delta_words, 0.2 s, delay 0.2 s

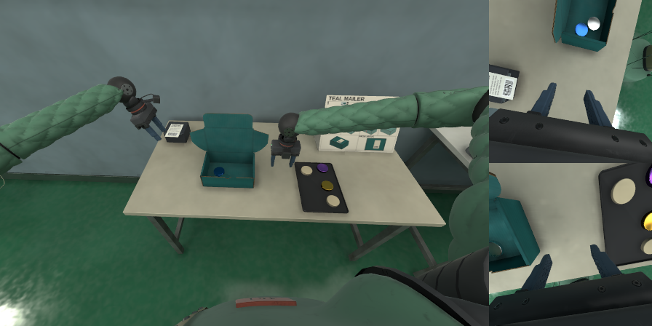R 164 626 549, -1 100 0, 100 1 -4, 70. L -364 530 638, 34 94 -1, -4 0 -100, 51. Base. Head -12 48. Camera 1553, 0 75 66, 100 0 0

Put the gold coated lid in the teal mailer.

R right 120 up 5 near 12 tipaway 0 L right 1 tipaway 0 B500500500
